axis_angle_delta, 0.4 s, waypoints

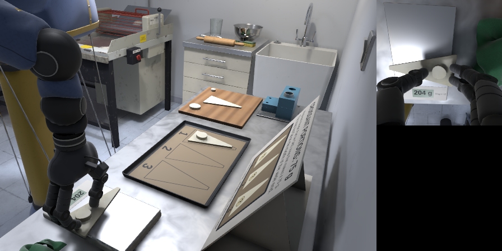R 526 -738 55, 0 0 -100, -30 -95 0, 46, tips 0 -36 176, 15 32 178, -15 33 178. Camera 839 -1181 549, -15 87 -47, 98 19 4

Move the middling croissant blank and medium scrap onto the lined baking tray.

position: 0.3 0.9 1.8; rotation: 0.42 0.81 0.41 0.1; gripper: 11.2; thumb: 0.0 -3.5 0.0; index: 0.0 3.7 0.0; middle: 0.0 3.6 0.0
